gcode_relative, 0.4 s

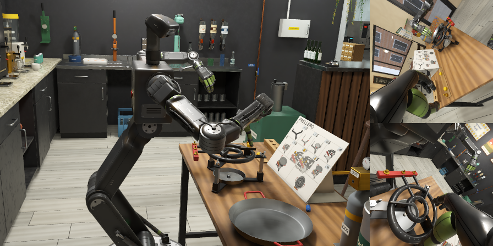R 401 -214 225, 11 12 -99, -32 94 7, 96, tips 15 -11 123, 21 104 125, 4 105 126, -12 101 122, -28 98 105. L 404 429 311, 42 -3 -90, -14 99 -10, 26, tips 16 -26 125, 24 -67 125, 6 -67 125, -10 -40 66, -21 -39 60. Base. Camera -147 -1659 734, 19 94 -28, 98 -18 5

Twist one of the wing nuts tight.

T1 G91 G1 X29.3 Y7.5 Z-2.8 A-1.8 B4.7 C-3.9 S73.9
T1 M100 (thumb) 0.2 17.8 1.4
T1 M100 (index) 0.0 -13.7 1.2
T1 M100 (middle) -0.1 -14.3 0.1
T1 M100 (ring) 0.4 -13.4 0.5
T1 M100 (little) -0.2 -10.6 4.1
T2 G91 G1 X-0.5 Y-0.2 Z0.2 A0.0 B0.0 C0.0 S26.2
